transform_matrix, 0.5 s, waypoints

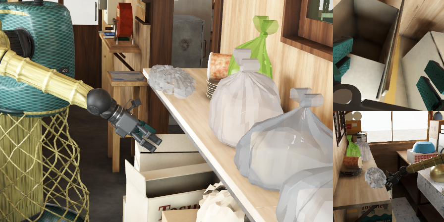R 927 -338 985, 61 53 -59, 68 -73 6, 112. Camera 1877 -1754 1580, -52 81 -28, 84 55 4
matrix: 0.398 0.682 0.614 0.927 0.437 -0.729 0.527 -0.338 0.807 0.058 -0.588 0.985; gripper: 0.112

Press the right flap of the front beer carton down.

matrix: 0.470 0.676 0.568 0.918 0.356 -0.734 0.578 -0.323 0.808 -0.069 -0.586 1.000
